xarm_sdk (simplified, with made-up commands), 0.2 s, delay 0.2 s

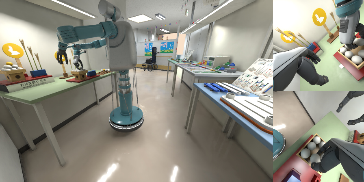R 491 2 876, -14 -38 -91, 32 86 -41, 18, tips 16 25 124, 16 71 125, 7 45 63. L 536 187 953, 0 -1 -100, -94 35 0, 56, tips 15 -11 124, 21 -82 125, 4 -82 125. Base. Camera -155 1148 1036, 1 -93 -37, -100 -1 -1
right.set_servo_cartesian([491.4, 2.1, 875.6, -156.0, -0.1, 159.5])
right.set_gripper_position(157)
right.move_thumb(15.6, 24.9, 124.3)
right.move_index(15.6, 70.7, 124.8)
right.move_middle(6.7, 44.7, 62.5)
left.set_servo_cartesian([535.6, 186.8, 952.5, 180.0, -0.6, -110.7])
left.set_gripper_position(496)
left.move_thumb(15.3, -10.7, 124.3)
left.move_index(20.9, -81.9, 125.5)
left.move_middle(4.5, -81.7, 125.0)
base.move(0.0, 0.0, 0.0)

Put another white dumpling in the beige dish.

right.set_servo_cartesian([490.4, -1.8, 863.3, -156.1, -0.1, 159.5])
right.set_gripper_position(25)
right.move_thumb(16.5, 33.9, 122.6)
right.move_index(16.5, 61.8, 123.1)
right.move_middle(6.7, 44.8, 62.5)
left.set_servo_cartesian([535.5, 186.8, 952.3, 180.0, -0.6, -110.7])
left.set_gripper_position(500)
left.move_thumb(15.4, -10.2, 124.2)
left.move_index(20.9, -81.7, 125.5)
left.move_middle(4.5, -81.6, 124.9)
base.move(0.0, 0.2, 0.0)
